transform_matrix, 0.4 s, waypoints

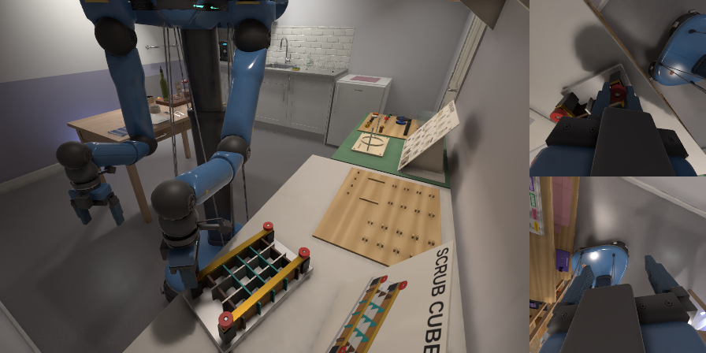R 396 -237 880, 0 0 -100, 0 -100 0, 94. L 603 101 902, 0 0 -100, -99 -15 0, 28. Base. Camera 959 274 1400, -85 -1 -53, -2 100 1
right matrix: 1.000 0.000 0.004 0.396 0.000 -1.000 -0.001 -0.237 0.004 0.001 -1.000 0.880; gripper: 0.094
left matrix: 0.149 -0.989 -0.001 0.603 -0.989 -0.149 0.001 0.101 -0.001 0.000 -1.000 0.902; gripper: 0.028
base: 0.000 0.000 0.000

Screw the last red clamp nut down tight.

left matrix: -0.669 -0.743 0.000 0.603 -0.743 0.669 0.002 0.101 -0.001 0.001 -1.000 0.902; gripper: 0.000
